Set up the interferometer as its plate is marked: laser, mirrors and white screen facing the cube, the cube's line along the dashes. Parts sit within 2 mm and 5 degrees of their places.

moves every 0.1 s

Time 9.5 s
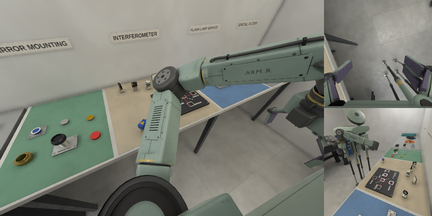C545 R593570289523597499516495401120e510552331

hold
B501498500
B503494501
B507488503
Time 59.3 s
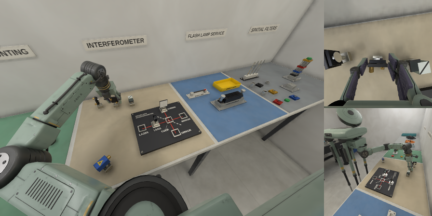C545 R429609378495594534598499519054e410576273

R500500500500500500460
R500500500500500500460
R500500500500500500460
R500500500500500500460
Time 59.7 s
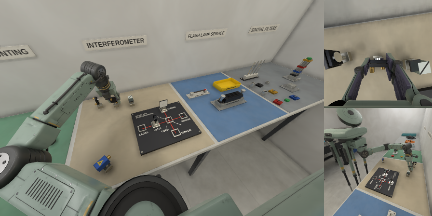C545 R429609378494594534598499519040e410576273

R500500500500500500460
hold
hold
hold
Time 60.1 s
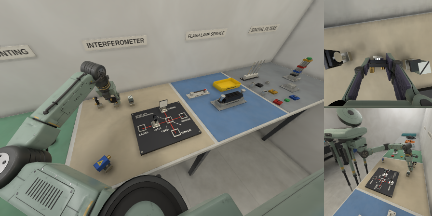C545 R429609378494594534598499519039e410576273

hold
hold
R500491501
R500479501500499500500
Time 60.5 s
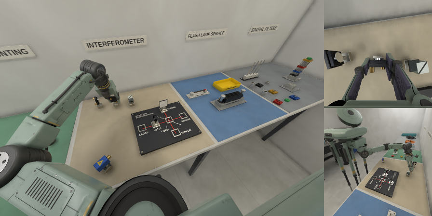C545 R429608378495594534598499519039e410575273

R500465500500494500500e503478505
R500454499500488500500e505469506
R502449499500483500500e508465510
R507450498500482500500e510466511
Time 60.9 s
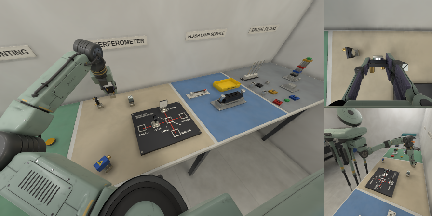C545 R429588378488594533593498538039e412564276

R519463495500482501500e511470512
R533476493500481501500e511477512
R545488491500481500500e511481513
R550496489500482500500e512484516
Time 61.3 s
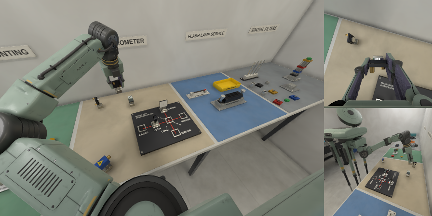C545 R444579375479594528579499562039e417553281

R553500488499482500500e514485519
R555500487499482499500e518485523
R554500488500482499500e520485524
R553500488500482500500e523485525
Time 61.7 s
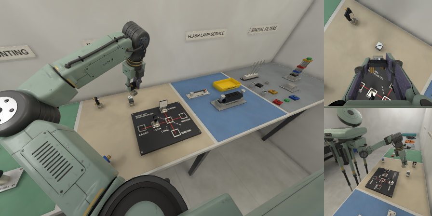C545 R468579369472594522559499580039e424547290

R555499488500482500500e527484528
R555499488500482499500e530485528
R554499488500482499500e532485527
R553500488500482500500e535487527
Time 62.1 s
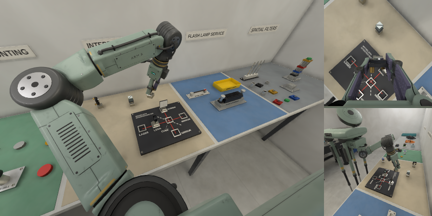C545 R491579364468594514536499593039e437540302

R553500488500482500500e537488526
R554499488500482499500e540489525
R554499488500482499500e541491523
R553500488500482500500e542492521
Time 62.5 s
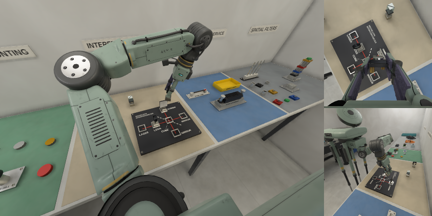C545 R515579359465594504509499600039e454535313

R552502488500482500500e542494519
R547507489500482499500e538498516
R537520491500481499500e528506514
R523533495500481500500e516512512
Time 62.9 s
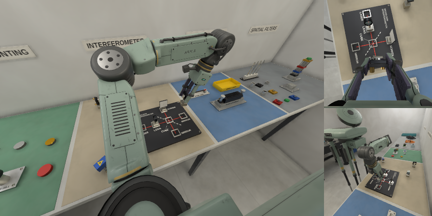C545 R533585354465594494481499598039e471534321

R511541498500483500500e505517511
R503540499500487499500e498517508
R500531499500492499500e496513505
R499520500
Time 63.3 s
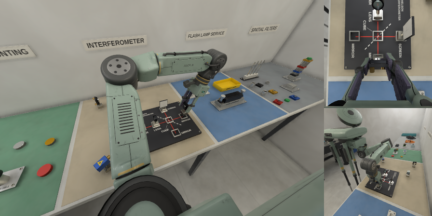C545 R535599354467594489465499594039e472541325

R500510500501499500500
R500503500
R500499500500500500500
hold
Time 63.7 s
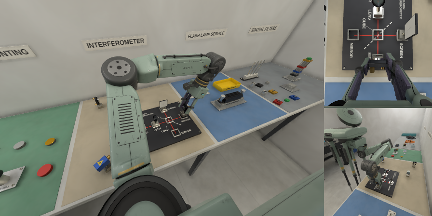C545 R535602354467594489465499594039e472542325

hold
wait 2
R499504500
R498509500
R499511500
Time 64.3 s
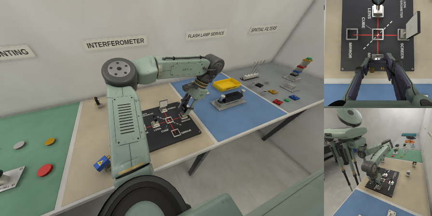C545 R534605354467594489465499594039e471543325

R500508501
R500505500
hold
hold
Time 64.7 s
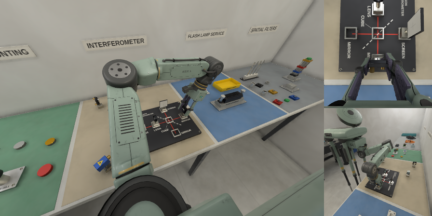C545 R534606354467594489465499594039e471544326

hold
hold
R500501500500500500512
hold
hold
